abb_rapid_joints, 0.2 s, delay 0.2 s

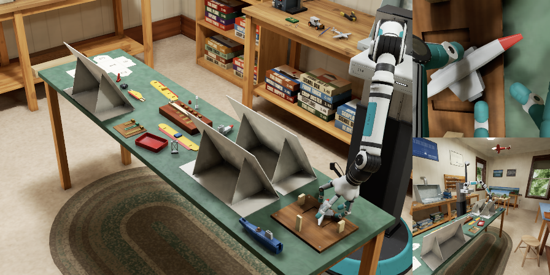R joints -25 73 74 -37 42 -57, 636 156 44, 14 -38 -91, -33 85 -41, 68, tips 0 -42 146, 110 -36 132, 25 35 147, -25 34 147, -113 -37 129. Torso joints 868. Base. Camera 2186 952 1395, -62 -58 -53, -68 73 0
MoveAbsJ [-24.6,72.6,74.0,-37.0,42.0,-56.8], vmax, fine, tool0;
g_MoveTo 68.2;
Set_thumb [0.0,-41.8,146.5];
Set_index [110.4,-35.6,131.5];
Set_middle [24.8,34.5,146.6];
Set_ring [-24.5,34.0,146.9];
Set_little [-113.3,-37.0,128.6];
Set_torso [868.1];
Set_base [0.0,0.0,0.0];

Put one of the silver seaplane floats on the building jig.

MoveAbsJ [-24.4,72.9,74.2,-37.4,41.5,-56.4], vmax, fine, tool0;
g_MoveTo 68.7;
Set_index [113.2,-36.7,128.5];
Set_middle [25.4,35.3,147.3];
Set_ring [-24.4,34.0,147.0];
Set_little [-113.3,-37.0,128.8];
Set_base [-0.1,0.1,0.0];
